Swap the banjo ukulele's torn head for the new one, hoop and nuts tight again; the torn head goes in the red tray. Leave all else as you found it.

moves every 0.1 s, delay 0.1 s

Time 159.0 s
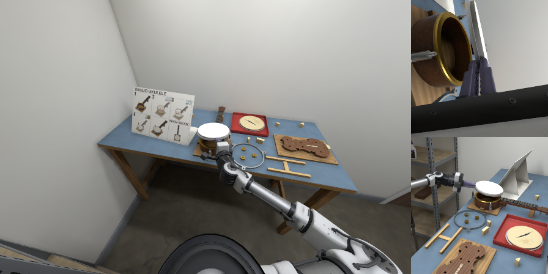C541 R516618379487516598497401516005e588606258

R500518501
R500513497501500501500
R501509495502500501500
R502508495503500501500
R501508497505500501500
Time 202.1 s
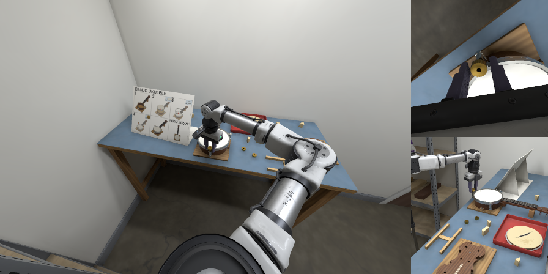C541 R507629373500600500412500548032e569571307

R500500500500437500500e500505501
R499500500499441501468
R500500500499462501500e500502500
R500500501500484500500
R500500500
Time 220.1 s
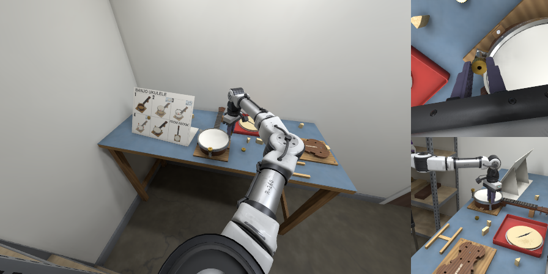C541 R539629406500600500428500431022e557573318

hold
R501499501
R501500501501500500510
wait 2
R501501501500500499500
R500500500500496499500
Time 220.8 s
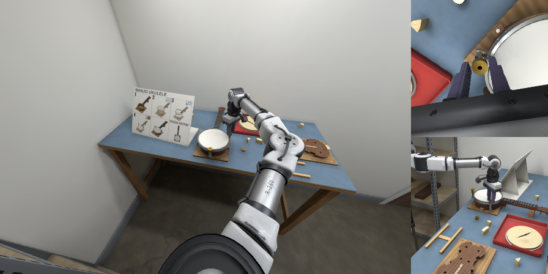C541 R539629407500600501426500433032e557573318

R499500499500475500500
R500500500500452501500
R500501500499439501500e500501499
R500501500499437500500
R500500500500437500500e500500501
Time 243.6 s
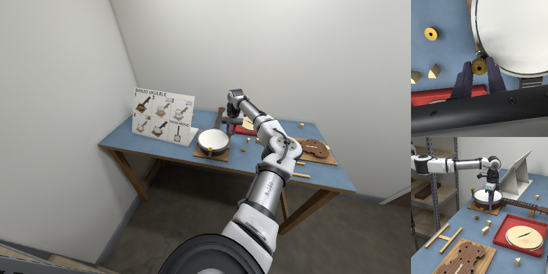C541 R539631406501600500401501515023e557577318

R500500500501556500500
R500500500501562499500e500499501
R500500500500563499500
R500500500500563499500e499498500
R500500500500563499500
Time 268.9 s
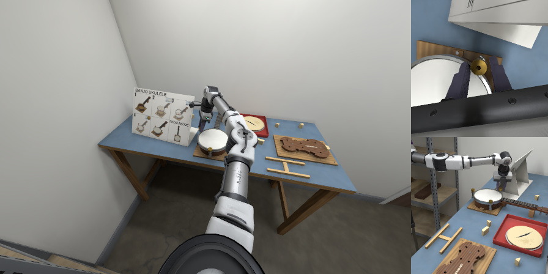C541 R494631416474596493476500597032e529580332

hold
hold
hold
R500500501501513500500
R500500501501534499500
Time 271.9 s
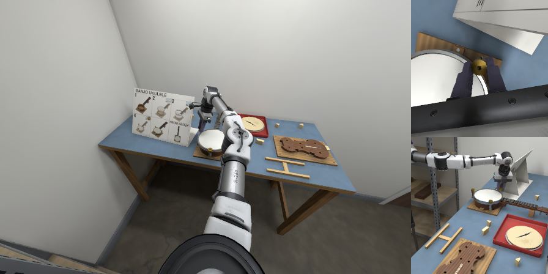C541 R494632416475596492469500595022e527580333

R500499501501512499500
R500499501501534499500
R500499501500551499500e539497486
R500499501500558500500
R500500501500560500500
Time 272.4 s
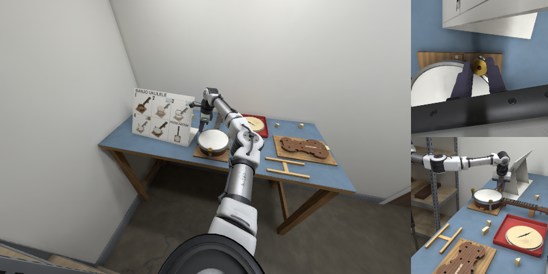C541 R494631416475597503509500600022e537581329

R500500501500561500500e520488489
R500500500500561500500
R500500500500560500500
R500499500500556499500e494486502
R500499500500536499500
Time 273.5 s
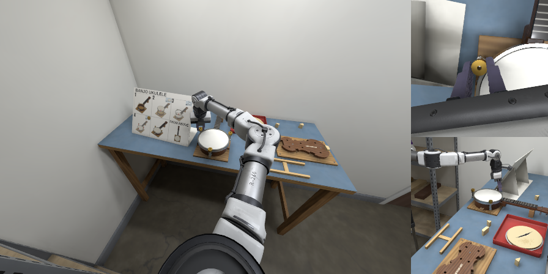C541 R494630417498597526600500508022e544572326

hold
R500500499
hold
R500501500500496500500
R499501500500476500500
R499500500500454500500e506510498
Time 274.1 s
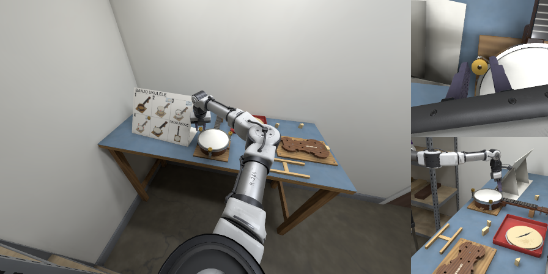C541 R494630417497597526600500510032e544573326

R500500500500443501500
R500500500500440501500
R499501500500439501500
R499500500500439500500e477505512
R500500499500440500500
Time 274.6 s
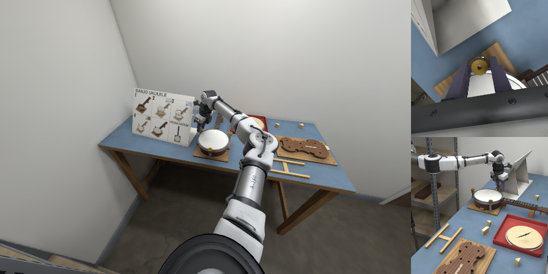C541 R494631417478597513551500586032e543580326

R500499500500442500500
R500500499500455501468
R499500500500476500500
R501500500
hold
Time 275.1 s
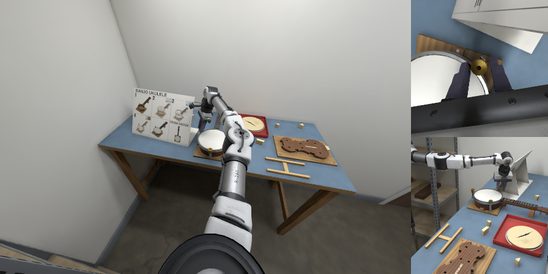C541 R494632416475596492470500595032e528580333

hold
hold
R500500501501512500500
R500500501501534500500
R500500501501552500500
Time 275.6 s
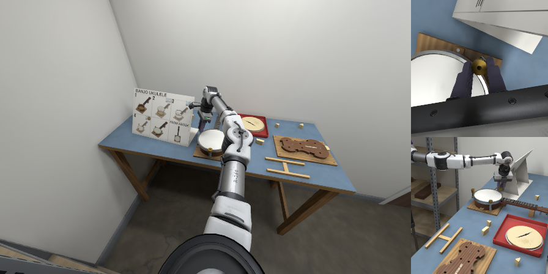C541 R494631416475597493475500597023e529580332

R500501501500559500500
R500501501500560500500
R500501501500560499500
R500501500500560500500
R500501500500560500500e502464499
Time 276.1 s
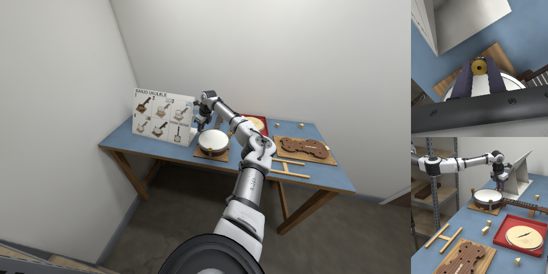C541 R494631417481597518567500574023e545583326

R500500500500556500510
R501500500500537500500
hold
hold
R500500499500496500500
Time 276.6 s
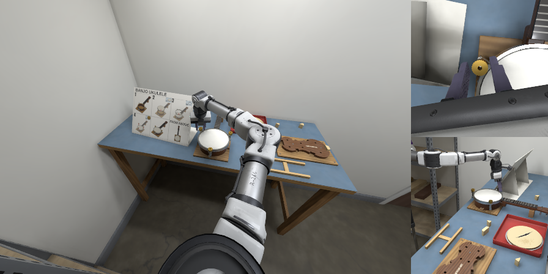C541 R494630417498596526600500508033e545572325

R499501500500476500500e504504499
R499501500499454500500
R500500500500443500500e503512499
R499500499500440501500
R499499500500439501500
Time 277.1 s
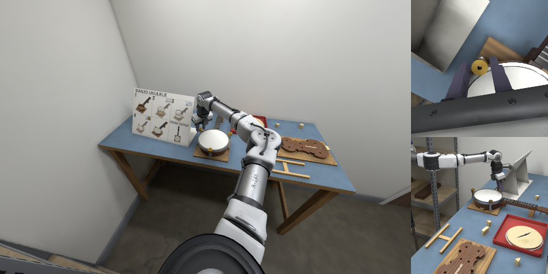C541 R494631417485597521582500557033e546576325

R499500500500439501500
R500501500500441500500
R500500500500442500500
R500499500500454500467
R500500499501476500500
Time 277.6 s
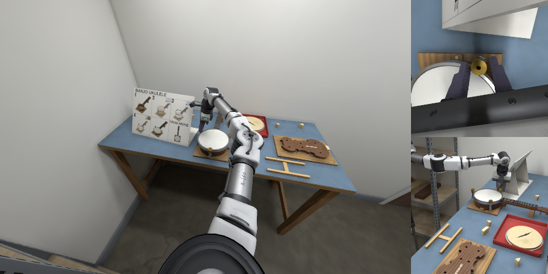C541 R494631417474597497490500600033e533580331

R500500500501493500500
hold
hold
hold
R500500501500513499500
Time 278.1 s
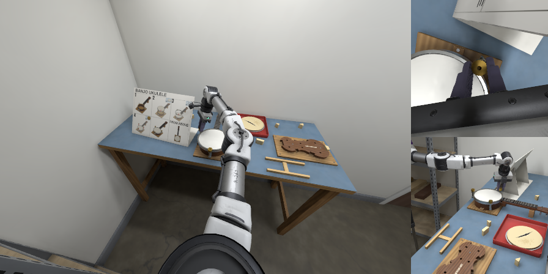C541 R494631416475596492469500595023e528580333

R500500501500534499500
R500500502500551499500
R500500501500559500500
R500500501501561500500
R500500501500560500500
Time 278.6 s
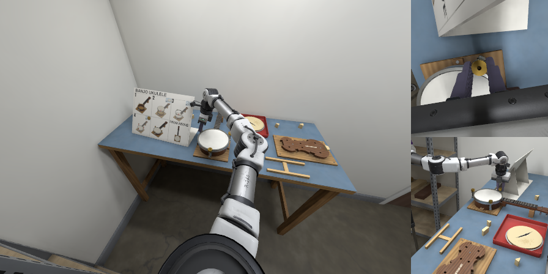C541 R494631417476597508530500595023e540583328

R500500500500560500500
R500500500500560500500e503459498
R501500500500556500510
R501500499500537500500
hold
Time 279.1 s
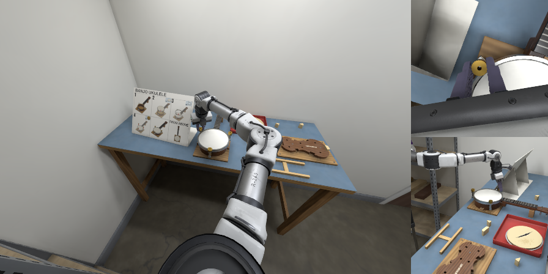C541 R494630417494596526598500521022e545573325

hold
R500499500500496500500
R499500500499477500500
R499501500499455500500e504509499
R500501500500442500500
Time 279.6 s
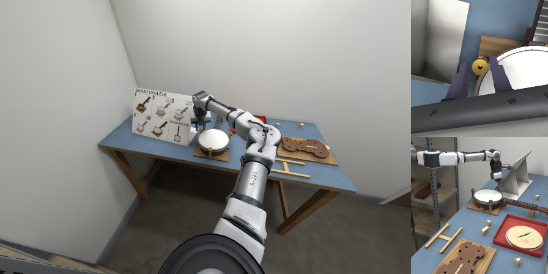C541 R494630417495597525598500521032e545573325

R500500500500440501500e496511502
R499500500500439501500
R499499500500439501500
R499500500500440500500
R500500500500442500500
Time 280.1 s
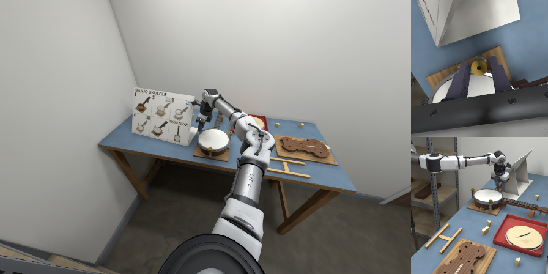C541 R494630417475597508531500595032e541579328

R500500499500454500468
R500500499501476500500
R501500500501493500500
hold
Re499494501
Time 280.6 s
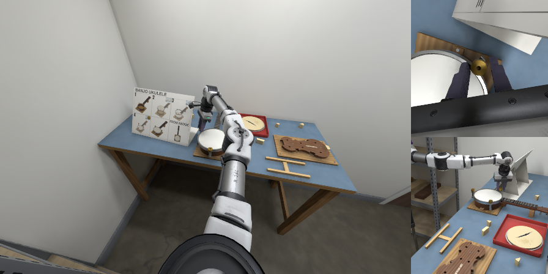C541 R494630416475597492469500595030e528579333

hold
R499500501500513500500
R499501501500534499500
R499501501500551499500
R499501501500558500500e536498485
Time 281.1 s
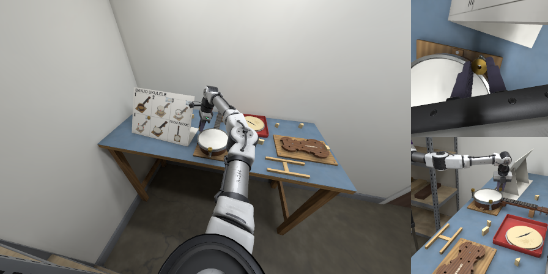C541 R494630416475597497490500599022e533578331

R499501501500560500500
R499501501500560500500e519488490
R499501501500560500500
R500501501500560500500
R500501501500557500500e494486502
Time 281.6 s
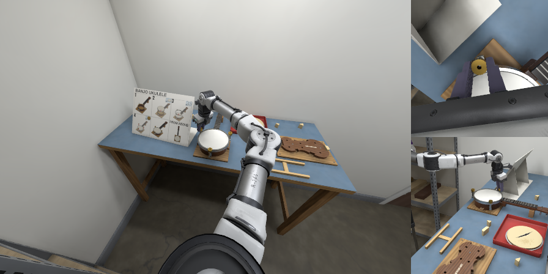C541 R494631417485597521581500558022e546575325

R500501501501537500500
R499500501501515500500
hold
hold
R499500501500499500510
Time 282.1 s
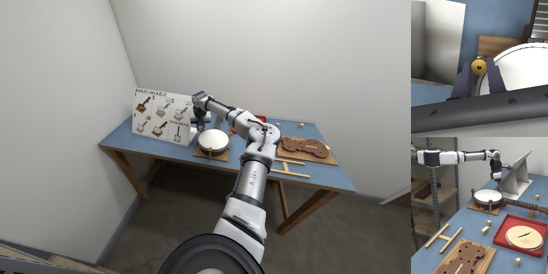C541 R494630417498597526600500508022e544571326

hold
hold
hold
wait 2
R501500499500496500500
R500500500500476500500
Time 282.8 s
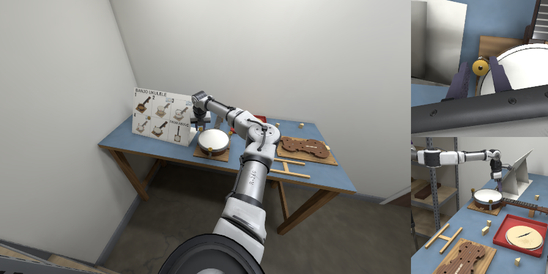C541 R494630417498596526600500508032e544571326

R499501500499455500500e505511498
R500501500499443500500
R500500500500440501500e495512504
R499500500500439501500
R499500500500439501500
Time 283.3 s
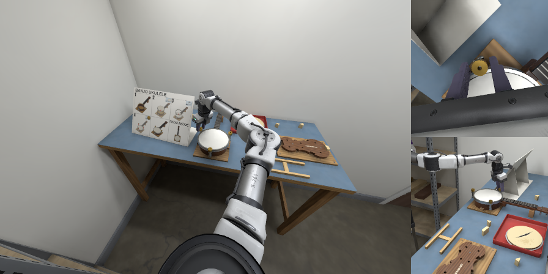C541 R494631417481597517568500573032e545576326

R499501499500440501500
R500500499500442500500
R501500499501455500468
R500499500501476500500
Re493494502
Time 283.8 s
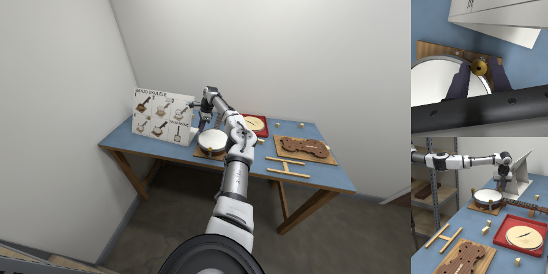C541 R494631416475597494476500597032e529580332

hold
R500500501
hold
R500500501500513500500
R499500502500534499500
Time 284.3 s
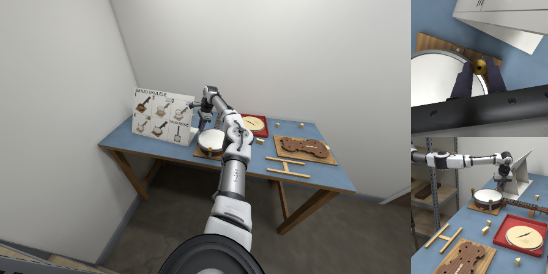C541 R494631416475597492469500595023e528579333

R499501502500551499500
R499501502500559500500
R500501501501561500500
R500501501501561500500
R500501501500560500500
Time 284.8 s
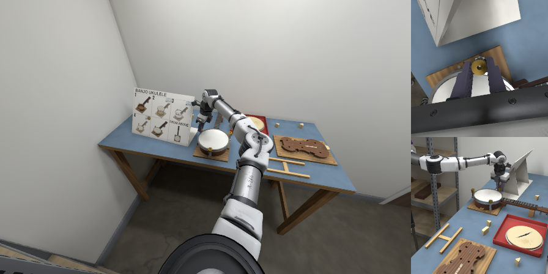C541 R494631417478597513550500587023e543581327

R500501501500560500500e501466498
R500500500500556499510
R500500500500537499500
hold
R499500500500502500500
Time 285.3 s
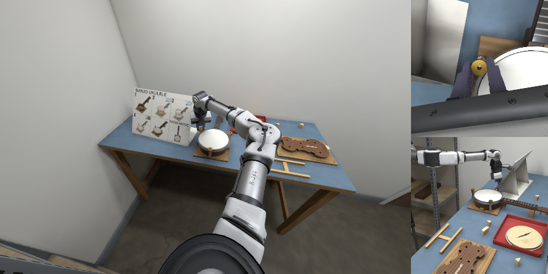C541 R494630417498597526599500510023e544571326

R500500500500496500500
R500500500500476500500
R500500500500454501500e508510497
R500501500499442501500
R499500500500440501500
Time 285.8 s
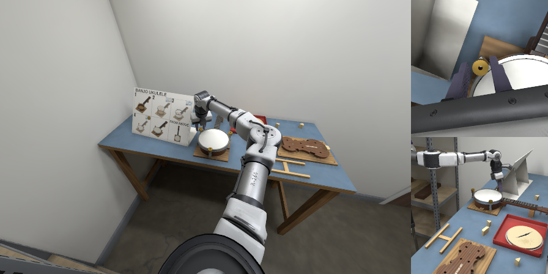C541 R494630417490597524592500539033e546573325

R498501499500439501500e486512508
R500500500500440500500
R500499500500440500500
R500500499500441501500e460501515
R500500499500454501467
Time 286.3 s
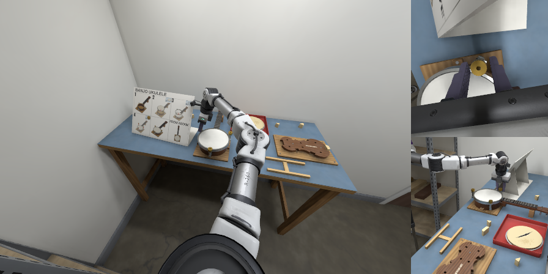C541 R494630417475597503511500599033e537578329

R500500500501477500500
R500500500
hold
R500500500500500500500
hold
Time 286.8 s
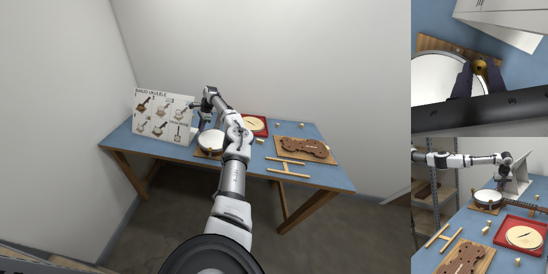C541 R494631416475597492470500595023e528579333

R500500501500512500500
R500500502500534499500
R500500502500551499500
R500500502501558499500
R500500501501560499500
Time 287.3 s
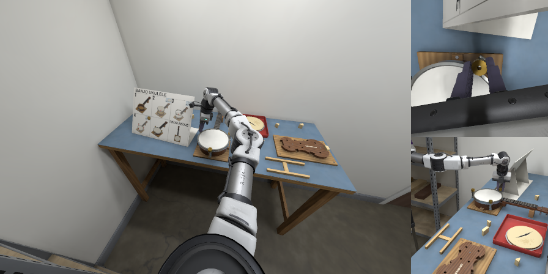C541 R494631417475597502509500600022e537580330

R500500501501561500500
R500500501500561500500
R500500501500560500500e501471498
R500500500501556500510
R500500500501537500500
